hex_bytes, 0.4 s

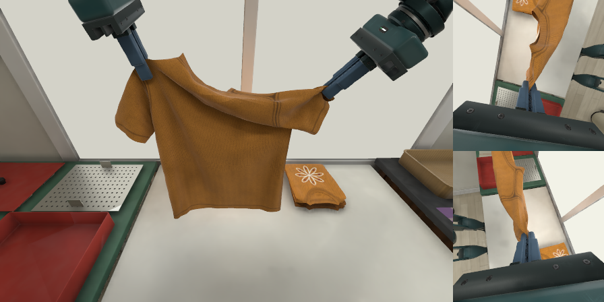R 196 120 374, -57 79 20, 6 -20 98, 2. L -145 87 373, 20 96 20, 1 21 -98, 3. Base. Head 0 35. Camera 1356, 0 57 82, 100 0 0

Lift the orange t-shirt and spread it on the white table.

800800800800800800FFF8008008008008097FAF44800800800800800
